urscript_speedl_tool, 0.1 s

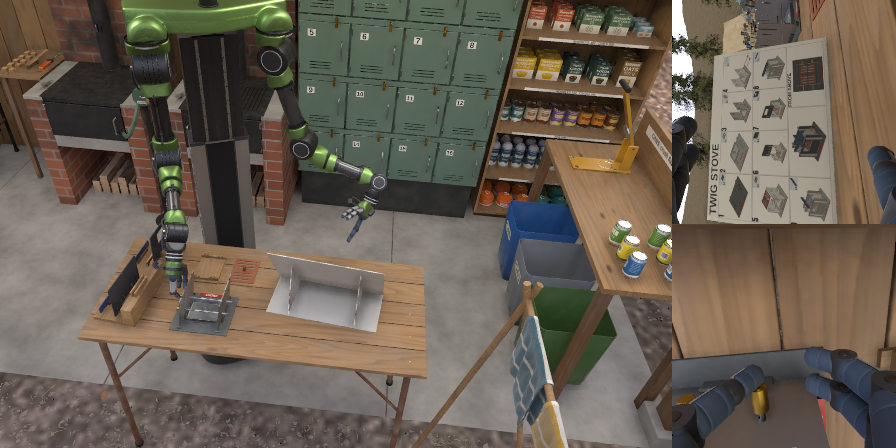R -523 1509 1405, 2 100 0, 11 0 99, 31, tips 0 -24 145, 12 24 146, -12 23 146. L 110 1406 1678, -60 24 -76, 15 97 19, 126, tips 0 75 145, 12 -74 147, -12 -74 147. Base. Camera 1565, 3 64 77, 100 -4 0

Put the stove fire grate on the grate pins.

speedl(in_tool([-0.025, -0.005, 0.004, 0.00, 0.00, 0.00]), a=5) # right
rq_move(191) # right
set_thumb([0.000, 0.000, 0.000]) # right
set_index([0.000, 0.000, 0.000]) # right
set_middle([0.000, 0.000, 0.000]) # right
speedl(in_tool([0.000, 0.000, 0.000, 0.00, 0.00, 0.00]), a=5) # left
rq_move(0) # left
set_thumb([0.000, 0.000, 0.000]) # left
set_index([0.000, 0.000, 0.000]) # left
set_middle([0.000, 0.000, 0.000]) # left
set_base([0.000, 0.000, 0.00])
